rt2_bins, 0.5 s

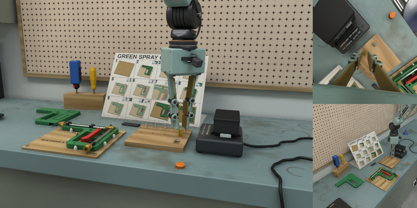R 828 -240 68, 0 0 -100, -62 79 0, 25. Camera -65 -395 349, 94 25 -24, 26 -97 1

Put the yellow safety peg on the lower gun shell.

0 128 128 120 128 128 128 219
